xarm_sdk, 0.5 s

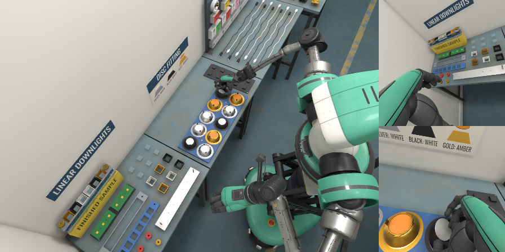R 404 -504 38, 31 35 -89, 74 -67 0, 30, tips 16 15 107, 16 78 108, 6 44 74, -10 40 66, -21 39 60. L 413 220 386, 0 0 -100, -100 0 0, 96, tips 15 12 123, 21 -106 124, 4 -106 125, -13 -107 122, -28 -104 102. Base. Camera 488 451 1318, 7 -49 -87, -100 -2 -7
right.set_servo_cartesian([403.6, -503.8, 38.5, -179.8, -27.5, 47.9])
right.set_gripper_position(270)
right.move_thumb(15.9, 15.4, 107.0)
right.move_index(15.8, 78.3, 107.8)
right.move_middle(6.5, 43.5, 74.4)
right.move_ring(-9.6, 40.1, 66.4)
right.move_little(-21.5, 39.1, 60.0)
left.set_servo_cartesian([412.6, 219.8, 386.5, 179.8, 0.0, -90.0])
left.set_gripper_position(850)
left.move_thumb(15.1, 12.0, 123.1)
left.move_index(21.1, -105.7, 124.2)
left.move_middle(4.0, -106.2, 125.3)
left.move_ring(-12.5, -106.9, 121.5)
left.move_little(-28.1, -104.4, 102.2)
base.move(0.0, 0.0, 0.0)

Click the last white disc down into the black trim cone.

right.set_servo_cartesian([403.3, -503.7, 38.4, -179.8, -27.4, 48.0])
right.set_gripper_position(183)
right.move_thumb(16.8, 22.0, 107.0)
right.move_index(16.8, 70.3, 107.9)
right.move_middle(6.5, 43.5, 74.5)
right.move_ring(-9.6, 40.1, 66.5)
right.move_little(-21.1, 39.1, 59.7)
left.set_servo_cartesian([412.7, 219.8, 386.4, 179.8, 0.0, -90.0])
base.move(0.0, 0.1, 0.0)
